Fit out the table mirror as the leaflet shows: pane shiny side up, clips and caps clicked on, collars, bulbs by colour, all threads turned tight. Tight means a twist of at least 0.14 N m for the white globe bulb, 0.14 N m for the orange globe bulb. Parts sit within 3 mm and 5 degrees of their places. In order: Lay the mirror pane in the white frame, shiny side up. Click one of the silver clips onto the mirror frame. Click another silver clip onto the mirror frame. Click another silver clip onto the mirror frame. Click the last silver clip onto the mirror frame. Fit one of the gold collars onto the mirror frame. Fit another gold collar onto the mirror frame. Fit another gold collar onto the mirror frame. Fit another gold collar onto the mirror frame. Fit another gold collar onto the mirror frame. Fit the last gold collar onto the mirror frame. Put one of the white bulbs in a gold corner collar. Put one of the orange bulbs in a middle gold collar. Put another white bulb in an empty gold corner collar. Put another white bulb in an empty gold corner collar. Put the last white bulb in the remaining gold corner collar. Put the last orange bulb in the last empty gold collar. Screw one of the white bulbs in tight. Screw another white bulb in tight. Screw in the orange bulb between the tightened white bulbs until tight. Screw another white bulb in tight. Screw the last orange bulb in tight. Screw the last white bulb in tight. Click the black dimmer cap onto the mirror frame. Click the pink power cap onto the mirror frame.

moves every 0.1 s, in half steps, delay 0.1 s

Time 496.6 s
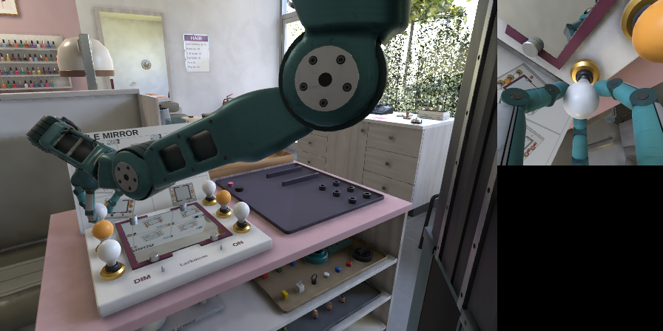C517 R399583420485597521419500441037t500475652i524514652m476514652e452532370

hold
R499498496
hold
Rt500509497i488493495m512493495
Rt500503499i496498499m504498499
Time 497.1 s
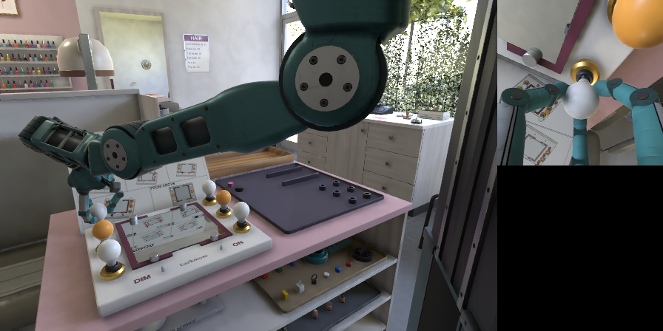C517 R399583420487596523413500450039t500474652i524514652m475514652e451529370

Rt500499500i501500500m499500500
R499498496499494498500t500499500
R499500496499488498500t500498500i501501500m499501500
R499500498498474501500i502501500m498501500
R502500499498456501500t500495500i504502500m496503500
R503500501500432500500t500495499
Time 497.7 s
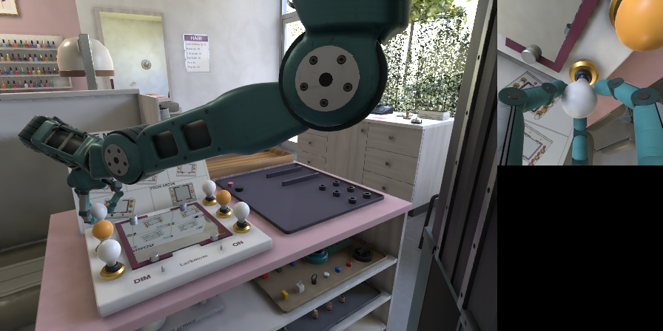C517 R399583419484597520420499439044t500470653i526515652m474515652e454536369

R501500504500412500500t500494499i503502500
R502502506500402500500t500498500
R502500506501400502500
R503500503501400502500
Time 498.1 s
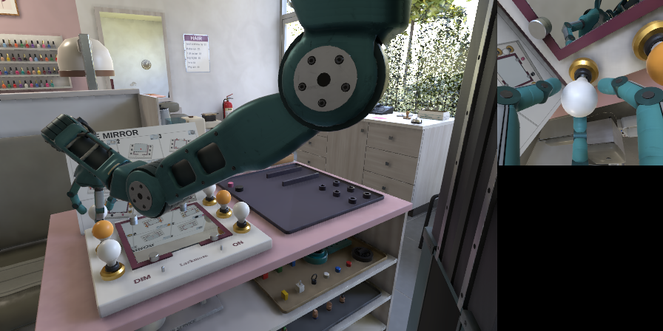C517 R399583420476597507470499405053t500465652i529517652m470517652e463550370

R501500504500400500500
R499500503500400500500
R499500503501402502500
R499500503501420502500
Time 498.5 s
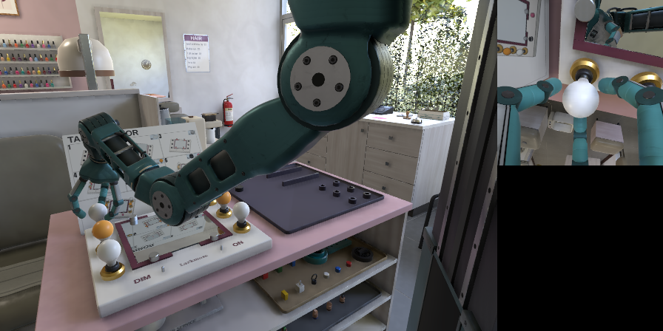C517 R399583420477597489540499408052t500466652i530517652m470517652e469553376

R499500503501442502500
R498500501500468500500
hold
hold
